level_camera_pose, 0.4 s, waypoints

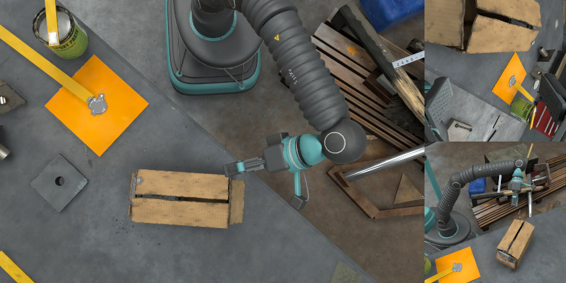R 59 783 28, -73 66 -18, -65 -75 -14, 96. Camera 990, 0 99 11, 100 0 0
R515696257427566482435425486096

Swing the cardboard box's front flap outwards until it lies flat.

R513696254424562481440421485096
